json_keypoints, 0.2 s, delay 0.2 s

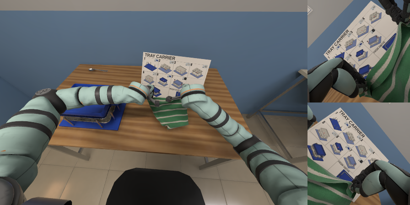R 508 -115 182, 24 -2 -97, 95 -20 23, 0, tips 12 31 104, 17 40 105, 4 34 104. L 525 50 153, 20 -5 -98, -96 19 -21, 0, tips 12 -26 104, 17 -37 104, 4 -37 105. Base. Head 4 44. Camera 140 6 583, 62 5 -78, 7 -100 -1
{"right": {"points": [480.1, -112.5, 298.9, 498.8, -113.2, 179.9, 517.8, -117.2, 184.6], "thumb": [12.0, 31.5, 104.2], "index": [17.4, 40.4, 104.9], "middle": [4.3, 34.0, 103.7]}, "left": {"points": [500.9, 56.1, 270.5, 515.4, 51.6, 151.0, 534.6, 47.8, 155.2], "thumb": [12.3, -25.5, 104.0], "index": [16.8, -37.2, 103.7], "middle": [3.5, -37.1, 104.6]}, "base": [0.0, 0.0, 0.000], "head": [0.071, 0.769]}

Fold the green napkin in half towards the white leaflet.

{"right": {"points": [519.6, -117.7, 341.8, 552.0, -111.5, 226.0, 570.6, -113.7, 232.9], "thumb": [14.6, 50.2, 96.3], "index": [15.8, 25.9, 97.8], "middle": [4.2, 30.9, 101.8]}, "left": {"points": [527.3, 67.6, 326.0, 558.0, 54.8, 210.3, 576.7, 53.2, 217.1], "thumb": [14.3, -43.2, 97.9], "index": [16.1, -25.8, 97.6], "middle": [4.3, -32.1, 101.7]}, "head": [0.068, 0.769]}
